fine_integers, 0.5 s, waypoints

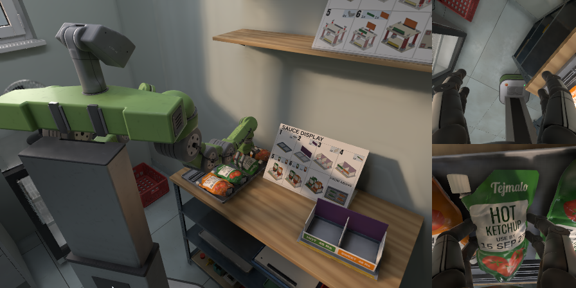R 638 -333 23, 3 6 -100, -85 53 1, 71, tips 19 -42 147, 18 45 148, -18 46 148, -18 -39 148. L 612 172 186, 0 0 -100, 0 -100 0, 126, tips 18 74 147, 18 -74 147, -18 -74 147, -18 74 147. Base. Camera -556 -487 931, 81 21 -54, 22 -97 -5
63803,-33333,2275,-14970,26976,591,7147,1866,-4232,14681,1842,4515,14810,-1842,4564,14821,-1842,-3912,14763,61219,17247,18559,-31413,-2,29,12610,1842,7400,14658,1842,-7406,14654,-1842,-7406,14654,-1842,7407,14654,0,0,0

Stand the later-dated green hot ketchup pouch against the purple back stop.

63980,-33403,2634,-14889,26920,506,1953,1856,-1886,14269,1842,1477,14196,-1842,1558,14194,-1842,-1406,14169,61172,17231,18585,-31417,1,17,12610,1842,7400,14657,1842,-7408,14653,-1842,-7408,14653,-1842,7408,14653,-10,-61,-2
